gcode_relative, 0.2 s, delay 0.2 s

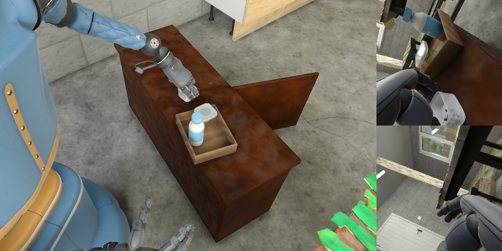R 449 59 608, 25 90 35, 96 -27 0, 90, tips 16 -7 124, 28 100 125, 6 100 125, -17 100 121. L 327 603 434, 24 38 -89, -85 53 0, 53, tips 17 -12 123, 27 -81 125, 6 -82 125, -13 -42 57. Camera 563 -186 1257, -17 60 -78, 96 29 1

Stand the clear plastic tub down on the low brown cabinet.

T1 G91 G1 X0.0 Y0.0 Z0.0 A0.0 B0.0 C0.0 S90.0
T2 G91 G1 X-0.4 Y0.2 Z0.1 A0.0 B0.0 C0.0 S60.7
T2 M100 (thumb) -0.1 2.1 0.0
T2 M100 (index) 0.1 -3.1 0.0
T2 M100 (middle) 0.0 -2.8 0.1
